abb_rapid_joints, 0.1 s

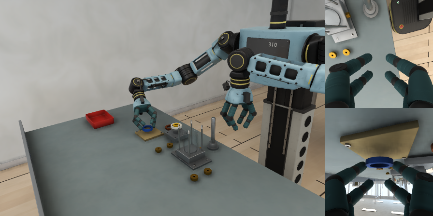R joints 32 42 -19 68 -84 80 11, 557 -271 55, 21 76 -62, -96 27 0, 44, tips 18 -29 131, 19 31 132, -19 18 129, -19 -18 129. L joints 79 41 -76 115 -94 100 -123, 413 120 157, 0 0 -100, -96 27 0, 23, tips 18 19 131, 19 -19 131, -19 -19 131, -19 19 131. Torso joints 715. Base. Camera 1025 622 530, -49 -79 -37, -83 55 -6
T_ROB_R: MoveAbsJ [31.8,41.7,-19.4,67.8,-84.4,80.3,11.1], vmax, fine, tool0;
T_ROB_R: g_MoveTo 43.6;
T_ROB_R: Set_thumb [18.2,-28.6,131.2];
T_ROB_R: Set_index [18.6,31.2,131.6];
T_ROB_R: Set_middle [-18.6,18.2,129.1];
T_ROB_R: Set_ring [-18.6,-18.1,129.2];
T_ROB_L: MoveAbsJ [79.3,41.5,-75.7,115.0,-94.4,99.8,-123.4], vmax, fine, tool0;
T_ROB_L: g_MoveTo 22.7;
T_ROB_L: Set_thumb [18.4,19.5,131.0];
T_ROB_L: Set_index [18.6,-19.4,131.1];
T_ROB_L: Set_middle [-18.6,-19.2,131.2];
T_ROB_L: Set_ring [-18.6,19.3,130.9];
Set_torso [715.1];
Set_base [0.0,0.0,0.0];

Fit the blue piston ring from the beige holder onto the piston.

T_ROB_R: MoveAbsJ [32.5,44.8,-18.2,75.6,-82.9,82.1,18.6], vmax, fine, tool0;
T_ROB_R: g_MoveTo 28.9;
T_ROB_R: Set_thumb [18.2,-24.2,130.2];
T_ROB_R: Set_index [18.6,22.2,129.6];
T_ROB_R: Set_middle [-18.6,22.4,129.6];
T_ROB_R: Set_ring [-18.6,-21.8,129.6];
T_ROB_L: g_MoveTo 23.1;
T_ROB_L: Set_thumb [18.3,19.2,131.0];
T_ROB_L: Set_index [18.6,-19.1,131.0];
T_ROB_L: Set_middle [-18.6,-19.3,131.2];
T_ROB_L: Set_ring [-18.6,19.4,130.8];
Set_base [-0.1,-0.2,0.0];
